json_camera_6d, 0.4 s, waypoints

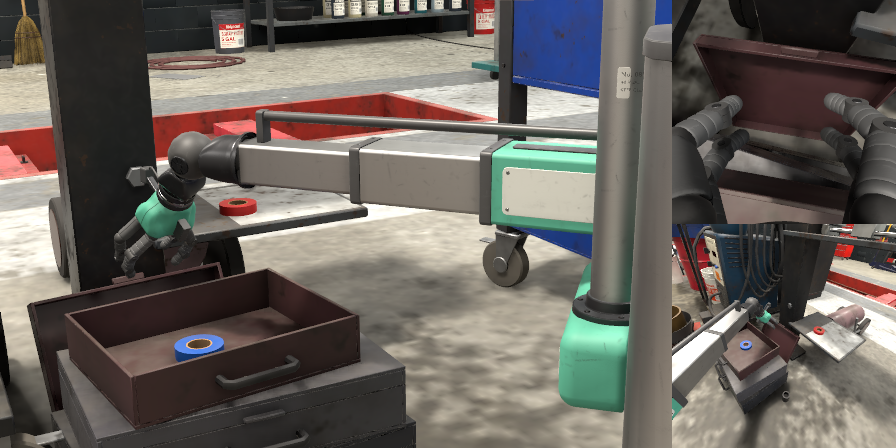R -316 56 1588, -40 65 65, 73 -21 65, 73, tips 19 -45 147, 18 44 147, -18 45 147, -18 -44 147. Camera 827, -3 -96 -28
{"arm": {"position": [-0.316, 0.056, 1.588], "rotation": [-0.559, -0.733, 0.388, 0.728, -0.210, 0.653], "gripper": 0.073, "thumb": [0.019, -0.045, 0.147], "index": [0.018, 0.044, 0.147], "middle": [-0.018, 0.045, 0.147], "ring": [-0.018, -0.044, 0.147]}}

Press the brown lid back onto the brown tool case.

{"arm": {"position": [-0.359, 0.036, 1.661], "rotation": [-0.444, -0.763, 0.469, 0.840, -0.173, 0.515], "gripper": 0.075, "thumb": [0.019, -0.046, 0.147], "index": [0.018, 0.046, 0.147], "middle": [-0.018, 0.046, 0.147], "ring": [-0.018, -0.045, 0.146]}}
